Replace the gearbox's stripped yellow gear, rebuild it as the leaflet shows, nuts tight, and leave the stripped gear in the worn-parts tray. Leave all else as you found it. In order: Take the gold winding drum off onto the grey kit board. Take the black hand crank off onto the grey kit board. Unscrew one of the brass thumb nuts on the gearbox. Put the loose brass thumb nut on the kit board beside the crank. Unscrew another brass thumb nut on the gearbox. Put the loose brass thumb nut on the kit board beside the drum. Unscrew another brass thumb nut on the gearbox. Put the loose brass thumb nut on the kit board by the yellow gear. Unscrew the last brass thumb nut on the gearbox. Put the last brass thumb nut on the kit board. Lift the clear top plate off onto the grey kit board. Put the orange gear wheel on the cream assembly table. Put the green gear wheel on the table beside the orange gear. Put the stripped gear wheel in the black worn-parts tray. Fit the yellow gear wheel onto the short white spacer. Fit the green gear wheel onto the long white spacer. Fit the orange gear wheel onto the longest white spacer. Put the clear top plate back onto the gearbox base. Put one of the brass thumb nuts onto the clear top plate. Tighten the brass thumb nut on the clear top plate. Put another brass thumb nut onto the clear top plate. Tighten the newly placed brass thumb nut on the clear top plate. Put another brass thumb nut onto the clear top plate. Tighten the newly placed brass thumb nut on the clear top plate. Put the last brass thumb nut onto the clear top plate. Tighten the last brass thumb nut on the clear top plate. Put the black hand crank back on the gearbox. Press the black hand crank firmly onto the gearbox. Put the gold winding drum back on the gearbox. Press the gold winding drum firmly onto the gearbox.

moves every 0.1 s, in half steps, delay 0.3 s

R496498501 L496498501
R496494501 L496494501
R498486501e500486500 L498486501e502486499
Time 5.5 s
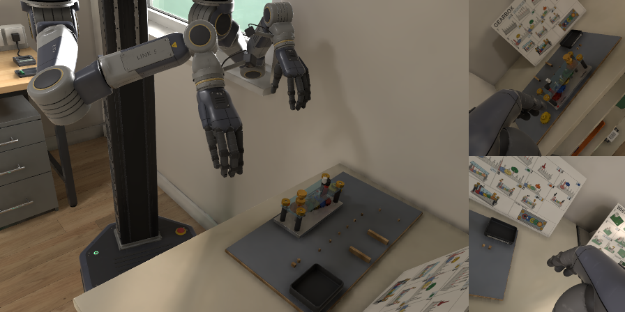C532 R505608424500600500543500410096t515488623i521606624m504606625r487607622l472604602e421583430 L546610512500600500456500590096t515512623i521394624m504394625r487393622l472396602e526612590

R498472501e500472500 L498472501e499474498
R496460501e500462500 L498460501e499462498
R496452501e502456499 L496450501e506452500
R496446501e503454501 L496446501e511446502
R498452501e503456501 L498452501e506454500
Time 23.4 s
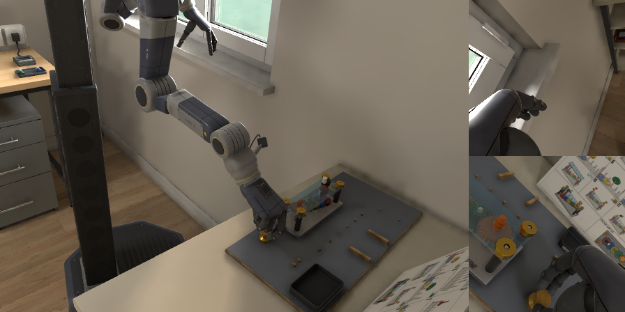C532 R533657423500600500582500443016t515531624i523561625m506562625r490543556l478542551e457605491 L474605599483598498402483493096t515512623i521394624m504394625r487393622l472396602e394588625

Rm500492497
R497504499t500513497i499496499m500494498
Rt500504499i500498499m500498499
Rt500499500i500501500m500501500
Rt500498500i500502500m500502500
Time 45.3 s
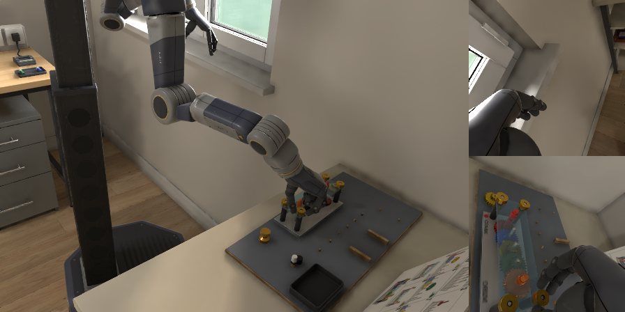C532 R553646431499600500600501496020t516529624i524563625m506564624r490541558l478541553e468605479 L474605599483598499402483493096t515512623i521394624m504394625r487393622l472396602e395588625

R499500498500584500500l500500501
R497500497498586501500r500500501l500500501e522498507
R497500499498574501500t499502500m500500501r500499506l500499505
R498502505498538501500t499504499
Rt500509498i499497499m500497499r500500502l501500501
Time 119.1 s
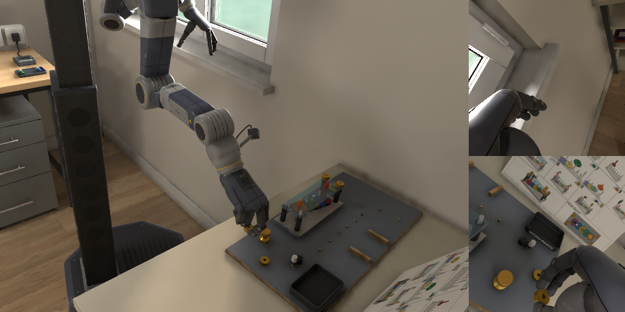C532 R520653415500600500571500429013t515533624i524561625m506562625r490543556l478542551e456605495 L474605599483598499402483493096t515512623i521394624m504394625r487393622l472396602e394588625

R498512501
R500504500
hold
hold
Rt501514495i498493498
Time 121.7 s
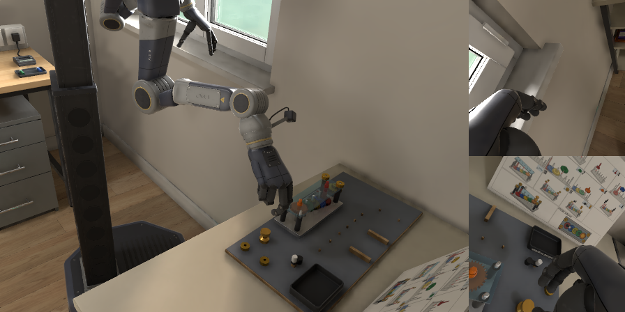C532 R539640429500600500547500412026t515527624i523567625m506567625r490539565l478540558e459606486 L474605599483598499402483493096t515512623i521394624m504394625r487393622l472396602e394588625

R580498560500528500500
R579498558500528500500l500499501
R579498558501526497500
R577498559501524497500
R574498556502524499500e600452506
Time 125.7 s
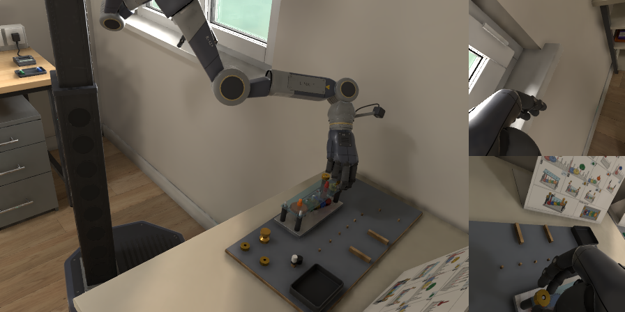C532 R584646462501600500493500400019t515530624i523564625m506564625r491540566l479539559e507589480 L475605599483598499402483493096t515512623i521394624m504394625r487393622l472396602e394588625

R498496501500426500500i500498499l501500497
R496496499500400500500t500508498i500497499m500496499r500500497
R497496499500392500500t500509497i499496498m500495498r500500497l501501498e412540468
R501496496500392500500t499511497i499495499m500494498l500500498
R502496495499394498500t499512496r500500497l500500498e443512459
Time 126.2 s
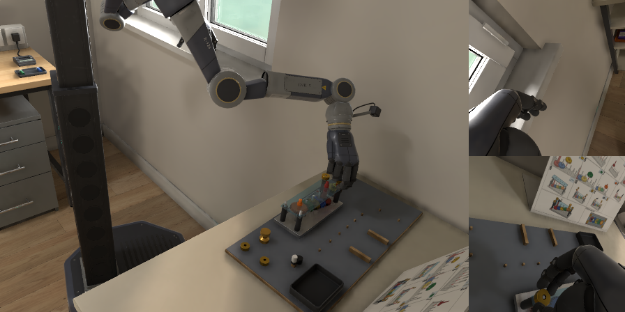C532 R584646462500600500529500404015t516532624i524563625m506563625r491540563l479539557e494597476 L474605599483598498402483493096t515512623i521394624m504394625r487393622l472396602e394588625

R501496497501420496500t499506498i500498499m500497499r500500499l500500499e464500454
R499500498501464497500t500501500i500501500m500501500r500500501l500500501
R501500497500516500500t500499500i500502500m500503500e506502511
R501496497500566500500t500498500i500503500m500504500e529500538
R500496500500596500500m500503500
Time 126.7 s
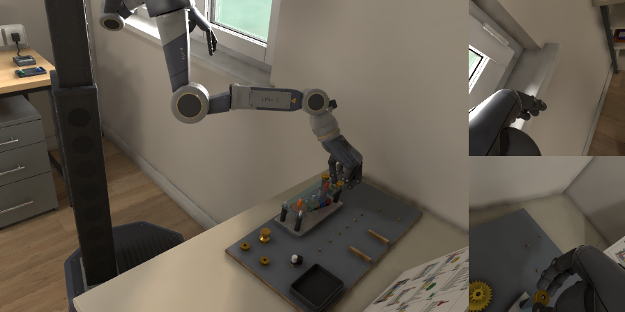C532 R584646462500600500592500460015t516532624i523562625m506561625r491540560l479540554e481600468 L474605599483598499402483493096t515512623i521394624m504394625r487393622l472396602e394588625

R499496503500606500500i500501500
R496498501499610498500i500499500
R497502499499612498500t500499500i500500501r500500502l500500501
R499502498498590501500l500500502
R498498501499546503500t499499500i500501500
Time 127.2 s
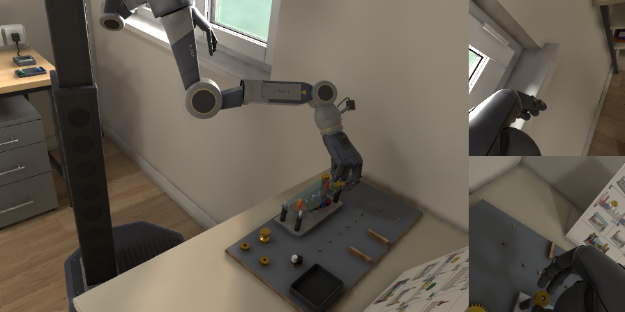C532 R584646462500600501543500410021t516529624i523565625m506565625r491540562l479540556e496596476 L474606599483598498402483493096t515512623i521394624m504394625r487393622l472396602e394588625

Rt499499500i500501500m500501501r499500502l500500502
hold
hold
Rr500500501l500499501
Rt500503500i500497500m500496500
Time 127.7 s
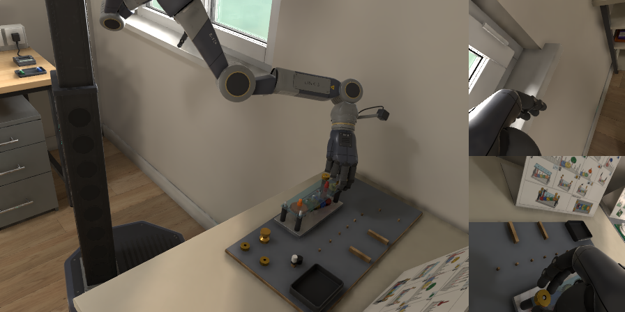C532 R584646462500600500492500400023t515528624i523565625m506566625r490540564l478540558e508589480 L474605599483598499402483493096t515512623i521394624m504394625r487393622l472396602e394588625

Ri500498499m500498499
Rt500502500i500498500m500497500
R497498499500498500500t500503499i500499499m500498499l501500500
R497498499500492500500t500508498i500496500m500496499r500501498l501501498
R497498499500458500500t501513496i499494498m500494497r500500497
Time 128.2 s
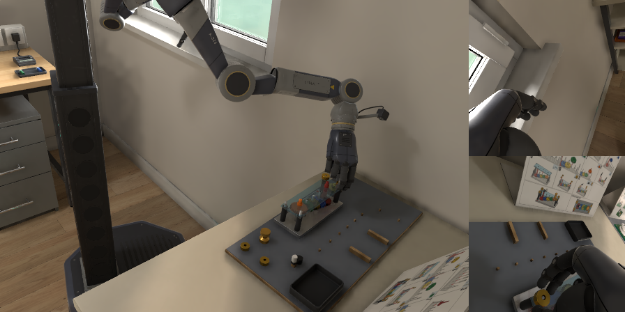C532 R584646462500600500492500400019t515530624i523564625m506564625r490540566l478539559e508589480 L474605599483598499402483493096t515512623i521394624m504394625r487393622l472396602e394588625

R498496501502416499500t501511497i499495499m500495498l501500497
R497494499501396497500t501511497m500495498r500500497l501500498
R499494496499392498500t500512497i499495499r500500497l501500498
R501496496499394498500m500495498l500500498e431522468
R501496497499400498500t499511497m500496499r500500498l500500498e450508450
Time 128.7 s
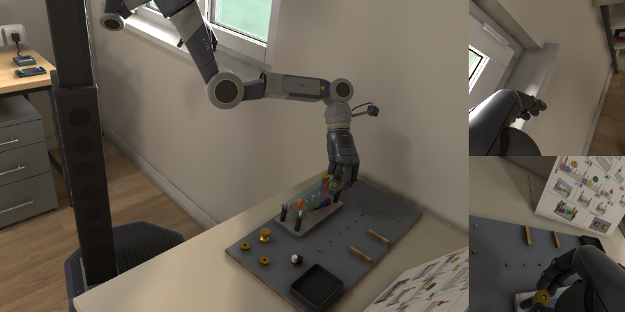C532 R584646462500600501535501406014t516532624i523562625m506562624r490540563l479539557e493597476 L474605599483598498402483493096t515512623i521394624m504394625r487393622l472396602e394588625

R501498497499434498500t500505499i500498500m500498500r500501500l501500500
R499500498t500500499i500501500m500501500r500500501l500500501
R501498497500530500500t500498500i500503500m500502500e513500517
R501496497500578500500m500503500l500500501e538496535
R500496500500602500500
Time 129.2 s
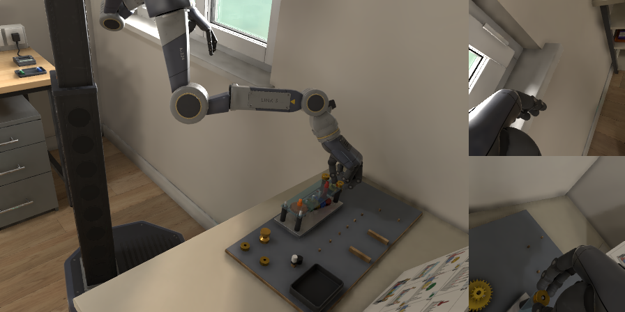C532 R584646462500600500592500460015t517531624i523561625m506561625r490540560l479540555e481601469 L474605599483598499402483492096t515512623i521394624m504394625r487393622l472396602e394588625

R499498503500608500500
R496498501500610500500
R496500501500610500500t499502500i501500500m501499500r500501505l500499504
R498500501498578501500t499503499
R497498499t499501500m500500501l500500503
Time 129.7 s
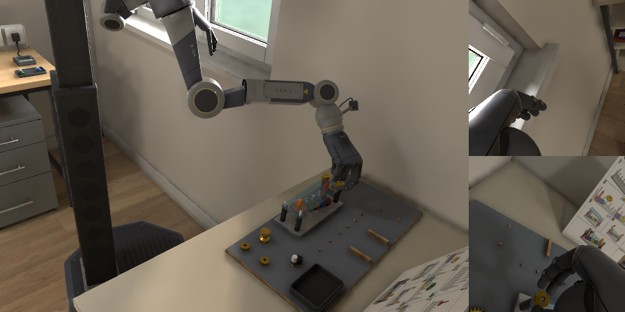C532 R584646462500600501537500407020t516529624i523564625m506564625r490540562l479540556e498595477 L474605599483598499402483493096t515512623i521394624m504394625r487393622l472396602e395588625

Rt500502500m500499500
Rt500506499i499498500m500497499r500500498l500501499
R497498499500466500500t500509497i499496499m500496498r500500497l501500497
R498498501500422500500t500509497l501500497
R497496499500398500500t500509497r500500497
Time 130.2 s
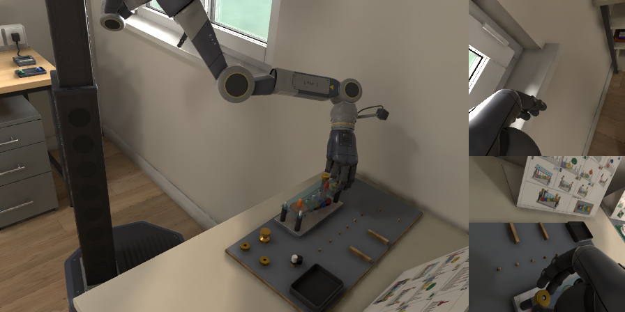C532 R584646462500600500493500400019t515530624i524564625m506563625r490541566l479539560e507589480 L474605599483598499402483492096t515512623i521394624m504394625r487393622l472396602e394588625

R499496498500392500500t500510497i500497499m500496498r500500497l500500498e412538468
R499496496500394500500t500511497i499496499m500495498l500500498
R501496496501396497500t500512497e444510457
R501498497501424496500t500505499i500498500m500498500
R499500498499468498500t499500500i500501500m500501500r500500501l500500501e488498479
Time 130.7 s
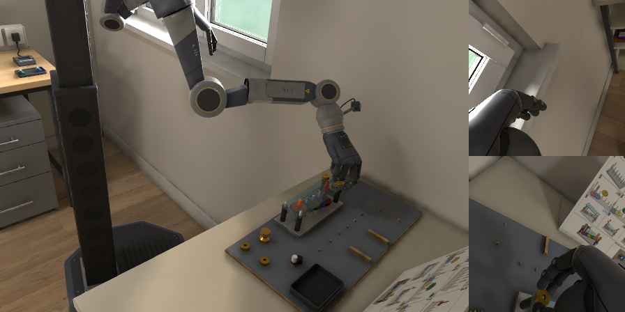C532 R584646462499600500567501425015t516532624i524562625m506562624r491540562l479539556e486600473 L474605599483598498402483493096t515512623i521394624m504394625r487393622l472396602e394588625

R502498499500520500500t499499500i500502500m500503500e510500509
R501498497502570499500t499499500i500502500e533498537
R500498500500598500500
R499496503500606500500t500501499
R498496501499608498500
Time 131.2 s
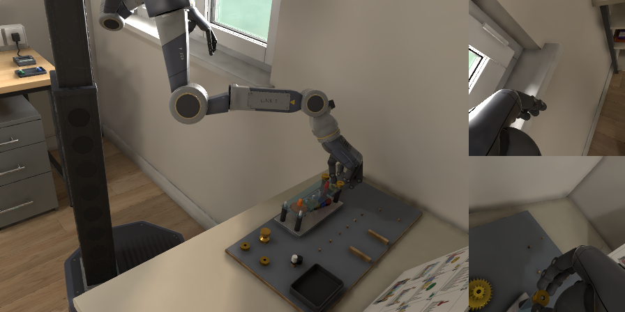C532 R584646462500600500585500447019t516529624i523563625m506563624r491540562l479539556e484600472 L474605599483598499402483492096t515512623i521394624m504394625r487393622l472396602e394588625

R499500498498610501500
R497502499498586501500
R496498501500542500500t501501500
hold
hold
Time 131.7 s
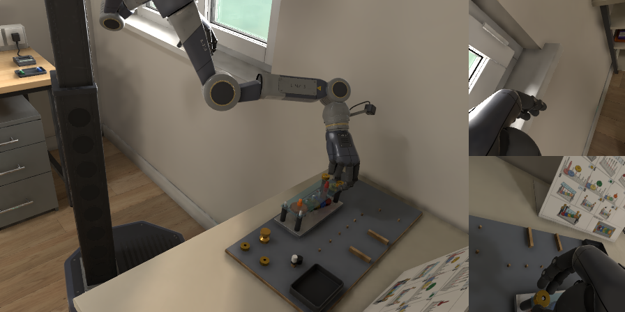C532 R584646462501600500502500400020t516529624i523564625m507565624r491540562l479539556e506590480 L474605599483598499402483493096t515512623i521394624m504394625r487393622l472396602e394588625

hold
hold
Rt498499501i500498501m500498501r499500504l500500504
R499500498500498500500t499501500i501500500m500500501l500500503
Rt499507498i500497499m500498499r500500501l500500501
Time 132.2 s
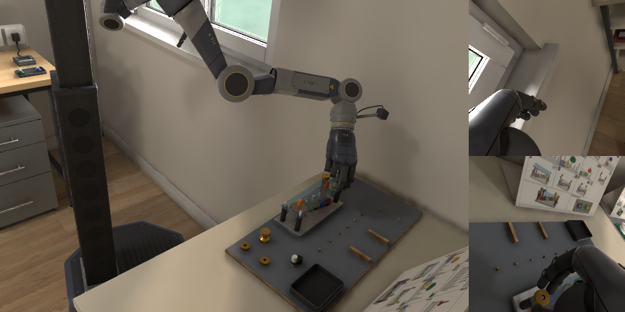C532 R584646462501600500492500400020t517530624i523564625m507565624r491540562l479539556e507589481 L474605599483598499402483492096t515512623i521394624m504394625r487393622l472396602e394588625

R497498499500492500500t501514496i499494498m499494498r500500497l501500497
R498496501500454500500t501515496i499494498
R497496499500412500500r500500497
R497496499500394500500t500512497m500495498r500500497l501501498
R499496496500392500500i499495499l500501498e415536471
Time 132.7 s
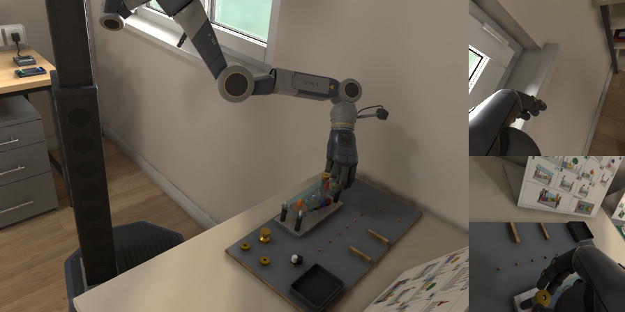C532 R584646462500600500500500400015t515532624i523561625m506563625r490540563l479539557e503592479 L474605599483598498402483492096t515512623i521394624m504394625r487393622l472396602e394588625

R501496496499394498500r500500497l500500498e430522466
R502496495499402498500t499510497i499496499m500496499l500500498e449508453
R501498496501438497500t500504499i500499500m500499500r500501500l501500500
R499500498501482497500t500500499i500501500m500501500r500500502l500500501
R501498497499536498500t500499500i500503500m500503500e514500520
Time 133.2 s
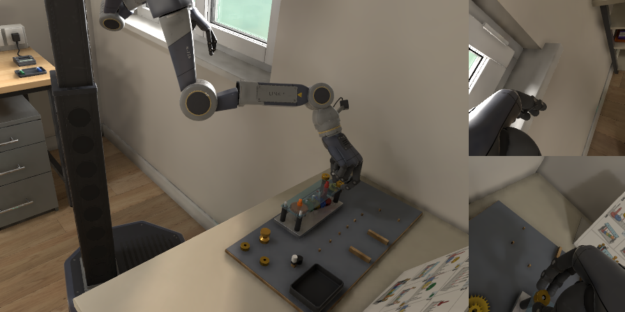C532 R584646462499600500583501445014t516532624i523561625m506561624r490540559l479540554e483600470 L474605599483598498402483492096t515512623i521394624m504394625r487393622l472396602e394588625

R501496497500582500500t499499500m500503500l500500501e539494537
R500496500502602499500
R499498503500608500500i501500500
R498500501498610501500i500499500
R498498501500608500500t499503500m501499501r500500505l500499505
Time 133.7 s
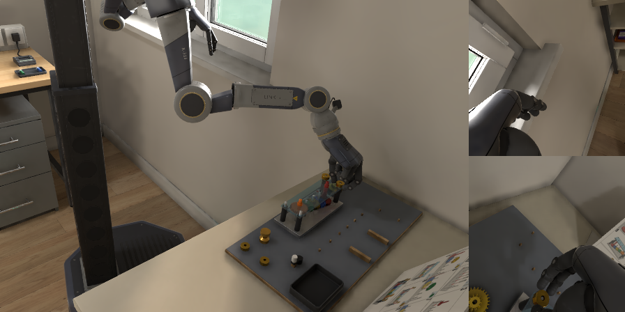C532 R584646462500600500569500428020t516528624i523564625m506564625r490540561l479540555e489599474 L474605599483598499402483493096t515512623i521394624m504394625r487393622l472396602e394588625

R498498501500574500500t499503499i500501500m501500500
R497500499t500508498i500499500m500497499r500501502l500500502
Rt501513497i499495499m500494498r500500498l501501498
R497498497500496500500t501514496m500494498
R497498499500462500500r500500497l501501498
